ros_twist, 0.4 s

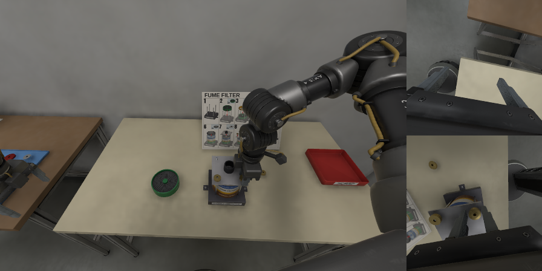R 394 -230 1017, 1 0 -100, -97 24 -1, 33. L 501 469 1012, 0 0 -100, 96 -28 0, 110. Base. Camera 130 -20 1519, 70 -17 -69, -24 -97 0

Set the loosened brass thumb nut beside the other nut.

right_twist: {linear: {x: 0.003, y: 0.001, z: 0.000}, angular: {x: 0.01, y: 0.01, z: -2.24}}
right_gripper: {position: 0.033}
left_twist: {linear: {x: 0.000, y: 0.000, z: 0.000}, angular: {x: 0.00, y: 0.00, z: 0.00}}
left_gripper: {position: 0.110}
cmd_vel: {linear: {x: 0.000, y: 0.000}, angular: {z: 0.000}}
